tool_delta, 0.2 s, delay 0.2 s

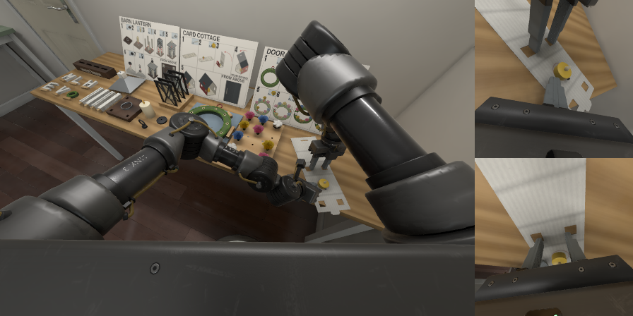R 327 548 327, 2 98 -22, 100 0 9, 43. L 287 554 246, 75 57 33, 59 -35 -73, 0. Base. Camera 1350, 0 83 56, 100 0 0

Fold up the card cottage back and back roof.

R501501500500500500500 L500499502 B500500500
